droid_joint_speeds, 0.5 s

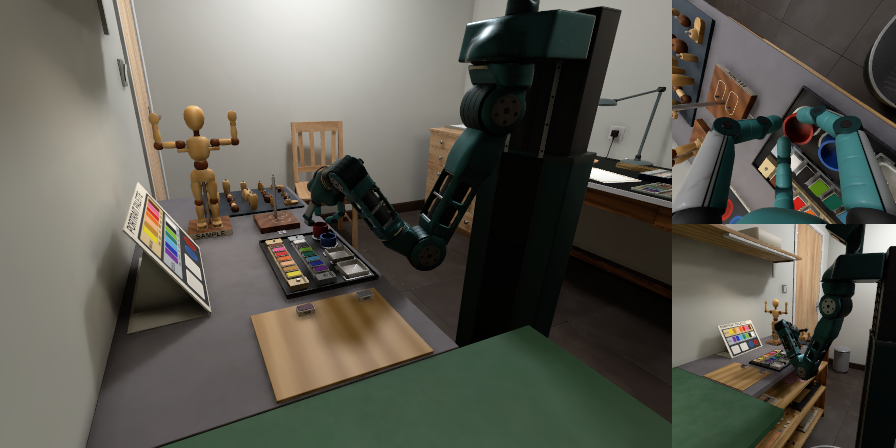R joints 25 16 127 -67 -96 -143, 335 -310 868, -8 -52 -85, 16 83 -53, 28, tips 0 -12 147, 23 13 153, -24 14 153. Torso joints 522. Base. Camera 795 501 1215, -50 -78 -37, -84 54 -1

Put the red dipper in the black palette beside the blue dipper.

[0.04, -0.20, 0.18, 0.08, 0.11, 0.29, 0.91, 0.000, 0.000, 0.000, 0.000, 0.000, 0.000, 0.000, 0.000, 0.000, 0.000, 0.000, 0.000, 0.000]
